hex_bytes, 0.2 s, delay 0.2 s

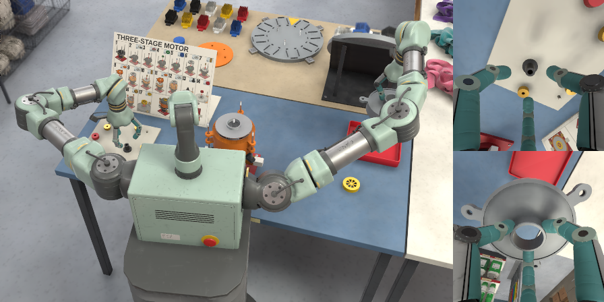R 515 1065 1200, 0 100 0, 91 0 -42, 43, tips 0 -29 145, 25 14 145, -26 15 145. L -376 1334 1298, 0 100 0, -69 0 72, 57, tips 0 37 146, 31 -18 146, -32 -19 147. Base. Camera 2211, 0 74 68, 100 0 0

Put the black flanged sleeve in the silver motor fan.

800800800800800800CD2800800800800800800800800800800800800800800800DFE80079F7E678883E7D38718437D2800800800
